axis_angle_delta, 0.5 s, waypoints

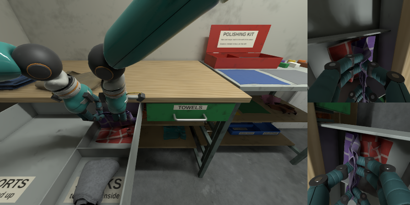R 522 123 786, 38 12 -92, -91 -15 -40, 0, tips 0 -17 144, 12 1 145, -12 0 146. L 523 210 787, 39 -10 -91, 91 -13 40, 0, tips 0 12 145, 12 1 146, -12 0 146. Base. Head 0 33. Camera 197 0 1056, 84 0 -54, 0 -100 0

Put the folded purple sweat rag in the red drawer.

right position: -2.7 -0.1 -3.3; rotation: -0.05 1.00 0.00 6.9; thumb: 0.0 1.9 -0.9; index: 0.0 -1.2 -0.7; middle: 0.0 -1.5 -0.8
left position: -2.8 0.2 -3.3; rotation: -0.01 1.00 -0.01 6.9; thumb: 0.0 -2.0 -1.0; index: 0.0 1.5 -0.9; middle: 0.0 1.6 -0.9
base: 0.0 0.0 0.0
